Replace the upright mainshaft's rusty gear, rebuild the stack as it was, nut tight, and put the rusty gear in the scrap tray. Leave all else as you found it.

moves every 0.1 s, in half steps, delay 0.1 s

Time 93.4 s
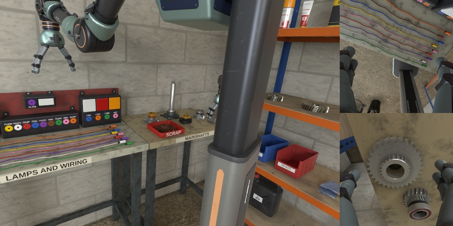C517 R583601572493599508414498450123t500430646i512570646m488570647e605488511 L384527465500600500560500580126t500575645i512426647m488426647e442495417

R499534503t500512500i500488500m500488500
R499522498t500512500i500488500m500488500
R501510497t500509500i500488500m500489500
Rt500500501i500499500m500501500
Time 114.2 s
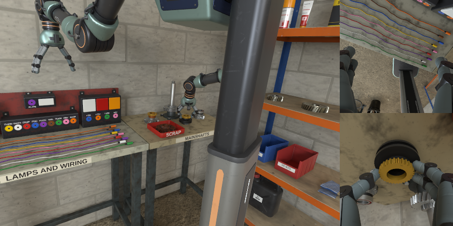C517 R531598557499592540400500497052t500465646i512533647m488534647e588512487 L384527465500600500560500580126t500575645i512426647m488426647e442495417

Rt500526492i500482495m500481495
Rm500480495
Rt500527491i500479495m500477494
Rt500526492
hold
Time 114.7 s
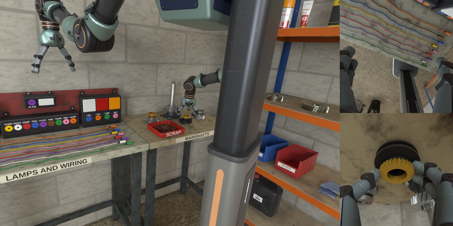C517 R531599557499592540400500497049t500467645i512532646m488533646e588512487 L384527465500600500560500580126t500575645i512426647m488426647e442495417

hold
R500500500
hold
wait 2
R499482498
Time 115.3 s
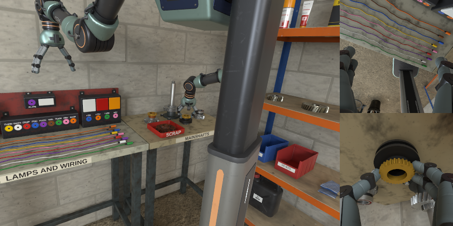C517 R531599557499592540400500497049t500467645i512532646m488533646e587512487 L384527465500600500560500580126t500575645i512426647m488426647e442495417

R499462498
R497438504500498500500
R496418509500494500500
R486406516501488502500
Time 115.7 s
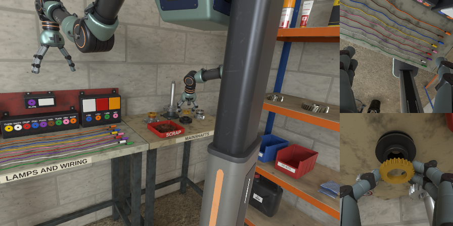C517 R530589558499592539400500496049t500467645i512532646m488533646e591509489 L384527465500600500560500580126t500575645i512426647m488426647e442495417

R481402524500484500500
R478400530500484500500
R475402534500482500500
R473402535500482500500
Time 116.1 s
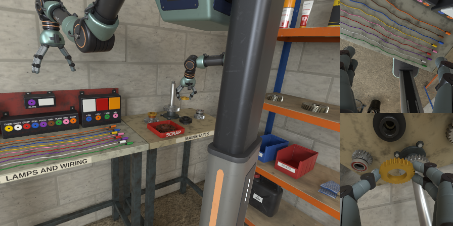C517 R526568564494592539401500485049t500467645i512532646m488533646e598500502 L384527465500600500560500580126t500575645i512426647m488426647e442495417

R471406536500482500500
R468410542500482500500
R465422548500484500500
R457444559500486500500
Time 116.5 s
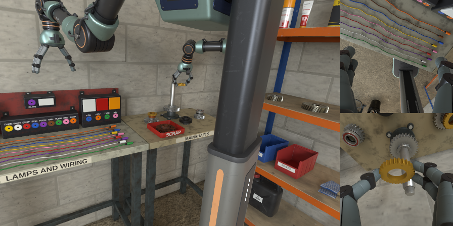C517 R519549573489592538404500471049t500467645i512532646m488533646e599486519 L384527465500600500560500580126t500575645i512426647m488426647e442495417

R451464565503486501500
R455482556503490501500
R469492539500496500500
R485496519500498500500
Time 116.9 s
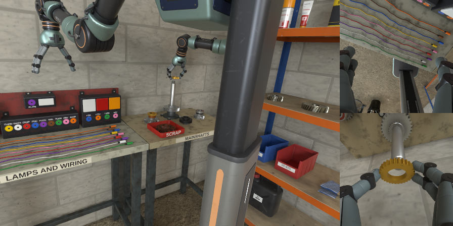C517 R509543586485592537407500463049t500467645i512532646m488533646e588492522 L384527465500600500560500580126t500575645i512426647m488426647e442495417

hold
hold
hold
hold
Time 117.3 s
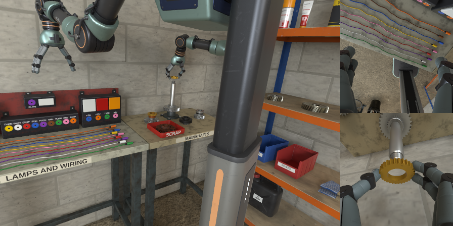C517 R508543588485592536407500463049t500467645i512532646m488533646e584494523 L384527465500600500560500580126t500575645i512426647m488426647e442495417

hold
R498498496
hold
R502496495
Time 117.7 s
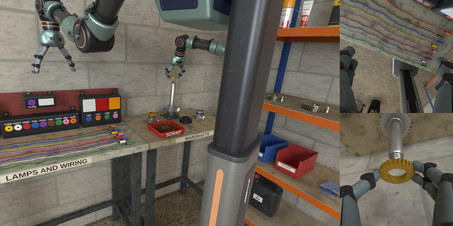C517 R508543588485592536407500463049t500467645i512532646m488533646e584494522 L384527465500600500560500580126t500575645i512426647m488426647e442495417

hold
hold
hold
R501508497
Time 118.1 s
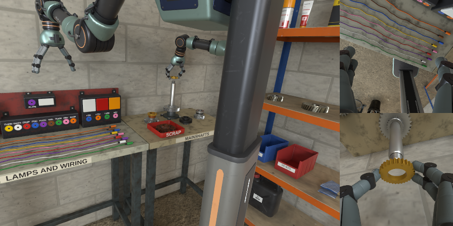C517 R508543587485592537407500463049t500467645i512532646m488533646e584494522 L384527465500600500560500580126t500575645i512426647m488426647e442495417

R501522497
R503528496
R502526495
R502528495
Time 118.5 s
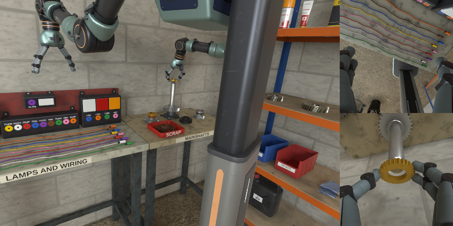C517 R508548587485592536407500463049t500467645i512532646m488533646e583496521 L384527465500600500560500580126t500575645i512426647m488426647e442495417

R501528497
R501532497
R501540497
R500562496
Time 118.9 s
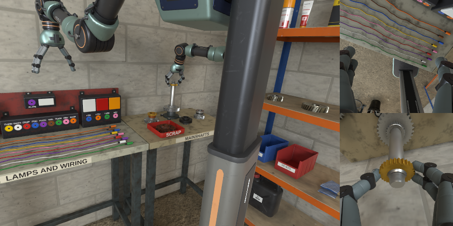C517 R508556587485592536407500463049t500467645i512532646m488533646e581500518 L384527465500600500560500580126t500575645i512426647m488426647e442495417

R500580496
R501592497
R501592497
R500584496
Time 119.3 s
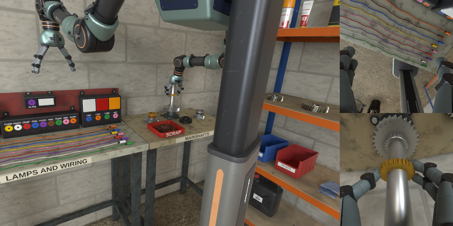C517 R508574587485592536407500463049t500467645i512532646m488533646e575506512 L384527465500600500560500580126t500575645i512426647m488426647e442495417

R501566497
R501544497
R502526495t500520495i500485497m500483497
R503512496t500507499i500495499m500494499
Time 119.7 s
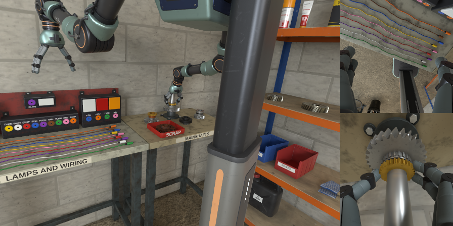C517 R508587587485592536407500463049t500467645i512532646m488533646e568510508 L384527465500600500560500580126t500575645i512426647m488426647e442495417

R501502497t500499500i500501500m500501500
Rt500498500i500502500m500502500
Rt500497500i500503500m500503500
Rt500496500i500504500m500504500
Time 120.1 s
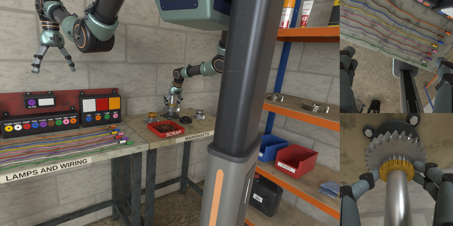C517 R508589587485592537407500463052t500465645i512534646m488535646e567510508 L384527464500600500560500580126t500575645i512426647m488426647e442495417

Rt500494500i500506500m500506500
Ri500506500m500504500
Ri500506500m500502500
Ri500503500
